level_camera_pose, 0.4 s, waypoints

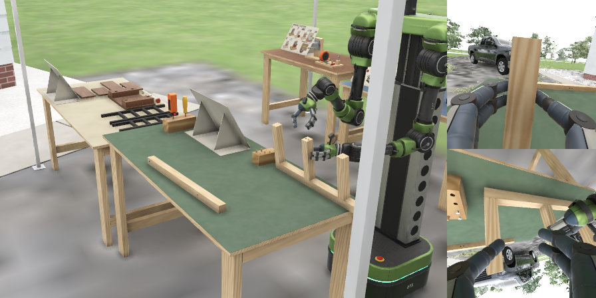R 384 800 2254, -29 69 -67, 83 -16 -53, 48, tips 0 -33 146, 12 32 147, -12 32 146. L 388 853 2023, -84 -8 -53, -53 -1 85, 29, tips 0 23 144, 12 -23 146, -12 -23 146. Base. Camera 1815, 0 38 92, 100 0 0
R596700814471569433583484447048t500500500i500500500m500500500 L597713756416492447447499585029t500500500i500500500m500500500 B500500500

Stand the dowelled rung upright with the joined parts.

R596700814471569434583483446048t500499500i500499499 L603714759418475448447499585015t500467483i500529489m500530488
